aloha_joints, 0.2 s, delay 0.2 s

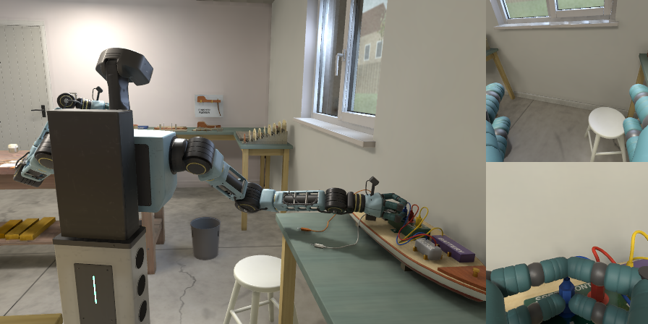R joints 40 27 99 85 6 -18 42, 93 -890 128, -14 -99 -2, -99 14 -4, 0, tips 19 -4 107, 19 5 108, -19 9 109, -19 -9 109. L joints 41 49 6 122 -79 74 -104, 453 180 370, 50 -83 -23, -86 -49 -10, 112, tips 19 66 131, 19 -66 131, -19 -66 131, -19 66 131. Torso joints 606. Camera -893 -456 476, 97 9 -22, 9 -100 2
[0.719, 0.855, 0.102, 2.124, -1.378, 1.298, -1.819, 1.00, 0.019, 0.066, 0.131, 0.019, -0.066, 0.131, -0.019, -0.066, 0.131, -0.019, 0.066, 0.131, 0.704, 0.474, 1.734, 1.487, 0.104, -0.315, 0.740, 0.00, 0.019, -0.004, 0.107, 0.019, 0.005, 0.108, -0.019, 0.009, 0.109, -0.019, -0.009, 0.109, 0.606]

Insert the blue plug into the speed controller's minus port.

[0.718, 0.855, 0.105, 2.124, -1.376, 1.299, -1.821, 1.00, 0.019, 0.066, 0.131, 0.019, -0.066, 0.131, -0.019, -0.066, 0.131, -0.019, 0.066, 0.131, 0.718, 0.464, 1.729, 1.522, 0.095, -0.335, 0.738, 0.00, 0.019, 0.005, 0.099, 0.019, -0.011, 0.093, -0.019, -0.010, 0.092, -0.019, 0.010, 0.092, 0.606]
